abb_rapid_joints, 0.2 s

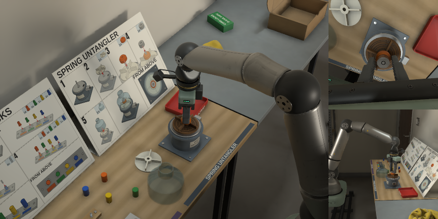R joints -13 16 -27 97 7 69 134, 514 -74 121, 0 0 -100, 52 -86 0, 34. Torso joints 354. Camera -45 836 1125, 42 -60 -68, -82 -58 0
MoveAbsJ [-13.1,15.9,-26.6,97.3,7.4,68.6,133.7], vmax, fine, tool0;
g_MoveTo 34.2;
Set_torso [354.4];

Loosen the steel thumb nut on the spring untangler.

MoveAbsJ [-14.9,16.2,-28.9,97.3,8.2,68.7,148.5], vmax, fine, tool0;
